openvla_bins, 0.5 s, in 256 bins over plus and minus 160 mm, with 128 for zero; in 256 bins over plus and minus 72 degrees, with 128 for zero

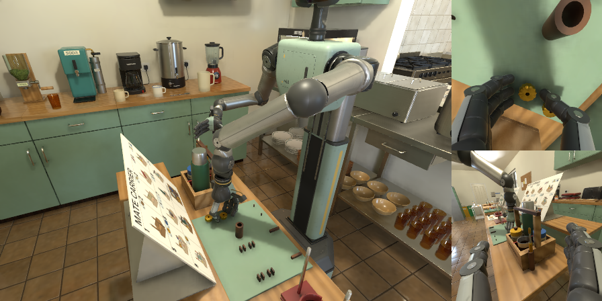R -73 -87 1187, -8 51 -86, -100 -3 7, 126, tips 0 -75 145, 23 74 147, 0 74 147, -23 74 147. L -9 242 920, 0 88 47, -66 36 -66, 42, tips 0 31 145, 23 -29 147, 0 -29 147, -23 -29 147. Base. Camera 682, 0 -88 -48

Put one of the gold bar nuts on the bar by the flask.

128 128 128 128 128 128 255 128 128 128 128 128 128 128 128 128 128 128 128 128 128 128 128 128 128 21 128 117 129 128 137 128 128 137 128 128 137 128 128 128 128
